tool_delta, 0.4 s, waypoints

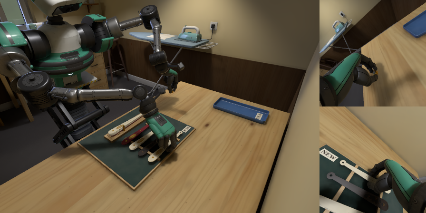R 18 479 500, -1 100 0, 78 1 -63, 17, tips 15 30 125, 24 61 126, 7 62 125, -9 40 62, -21 39 56. L 59 422 855, 1 100 1, -51 2 -86, 11, tips 15 -33 124, 24 -59 125, 6 -59 125, -10 -41 61, -21 -40 56. Base. Camera 508, 0 52 85, 100 1 0

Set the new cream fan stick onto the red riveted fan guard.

R499494471500500500485t500505499i500498499m500498499r500500500l500500500 L500500500500500500489t500496499i499502500m500501500r500500500l501500500 B500500500
